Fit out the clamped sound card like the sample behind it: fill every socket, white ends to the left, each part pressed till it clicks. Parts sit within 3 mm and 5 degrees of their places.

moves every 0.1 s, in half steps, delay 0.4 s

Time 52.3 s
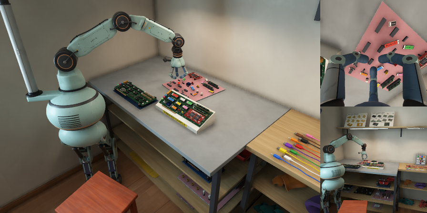C534 R521680601500600500583500555025t500479633i518510632m482510632e443581586

hold
B498502500
B494506500
R498500499 B491508500
B493507500
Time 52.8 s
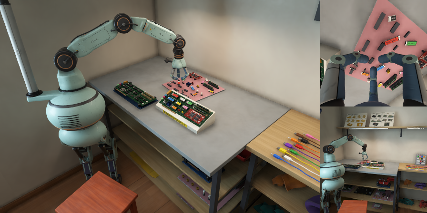C534 R522681600500600500585500553025t500479633i518510632m482510632e444583586

hold
hold
hold
hold
hold
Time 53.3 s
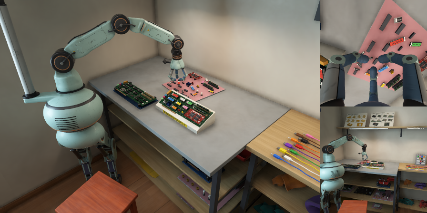C534 R519681596500600500585500553025t500479633i518510632m482510632e441583583

hold
hold
R505500514500514500500t500498500i501501500m499501500
R510502530500534500500
R521506556500562500500i501501500m499501500
